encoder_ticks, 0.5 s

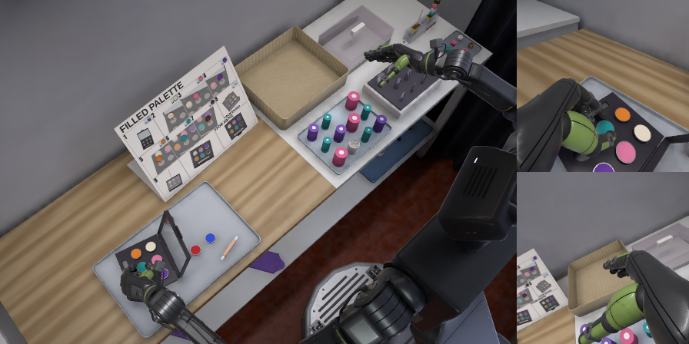R joints 17 70 2 119 -110 54 -95, 505 -305 295, 41 75 -52, 86 -51 -7, 96, tips 15 -12 123, 21 106 124, 4 106 125, -13 107 122, -28 104 102. L joints 16 57 -11 73 58 -32 58, 572 536 45, 54 -43 -72, -63 -78 0, 11, tips 15 -28 124, 15 -64 126, 7 -43 75, -10 -40 66, -21 -39 60. Torso joints 385. Base. Camera 72 558 1378, 33 -32 -89, -67 -74 1
2237,2846,2071,3402,796,2661,965,96,15,-12,123,21,106,124,4,106,125,-13,107,122,-28,104,102,2226,2700,1923,2875,2711,1683,2705,11,15,-28,124,15,-64,126,7,-43,75,-10,-40,66,-21,-39,60,385,0,0,2048

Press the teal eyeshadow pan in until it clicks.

2237,2846,2071,3402,796,2661,965,96,15,-12,123,21,106,124,4,106,125,-13,107,122,-28,104,102,2227,2697,1921,2868,2714,1687,2698,0,15,-34,124,17,-53,126,6,-43,74,-10,-40,65,-21,-39,59,385,0,0,2048
